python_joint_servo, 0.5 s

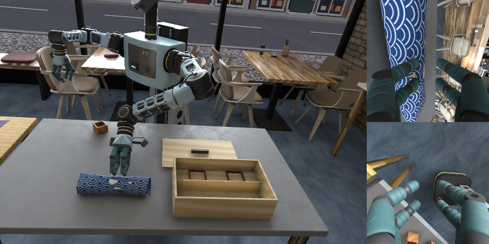R joints 114 99 -104 130 -87 99 26, 331 -380 160, 0 0 -100, -100 -9 0, 27, tips 18 -21 131, 19 21 131, -19 21 131, -19 -21 131. L joints 98 54 -124 109 -152 75 113, 577 347 83, 66 48 -58, 47 34 82, 25, tips 18 21 131, 19 -20 131, -19 -21 131, -19 21 131. Torso joints 655. Base. Camera 1020 904 704, -72 -49 -50, -60 80 8
right.servo_j([1.986, 1.729, -1.823, 2.263, -1.517, 1.735, 0.460])
right.gripper.move(0.027)
right.move_thumb(0.018, -0.021, 0.131)
right.move_index(0.019, 0.021, 0.131)
right.move_middle(-0.019, 0.021, 0.131)
right.move_ring(-0.019, -0.021, 0.131)
left.servo_j([1.718, 0.942, -2.172, 1.902, -2.658, 1.304, 1.981])
left.gripper.move(0.025)
left.move_thumb(0.018, 0.021, 0.131)
left.move_index(0.019, -0.020, 0.131)
left.move_middle(-0.019, -0.021, 0.131)
left.move_ring(-0.019, 0.021, 0.131)
torso.move(0.655)
base.move(0.000, 0.000, 0.000)

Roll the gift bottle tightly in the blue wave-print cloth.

right.servo_j([1.996, 1.729, -1.837, 2.263, -1.520, 1.734, 0.460])
right.move_thumb(0.018, -0.022, 0.130)
right.move_index(0.019, 0.022, 0.131)
right.move_middle(-0.019, 0.022, 0.131)
left.servo_j([1.710, 0.899, -2.167, 1.671, -2.608, 1.131, 1.888])
left.gripper.move(0.027)
left.move_thumb(0.018, 0.021, 0.132)
left.move_index(0.019, -0.022, 0.132)
left.move_middle(-0.019, -0.021, 0.132)
torso.move(0.656)
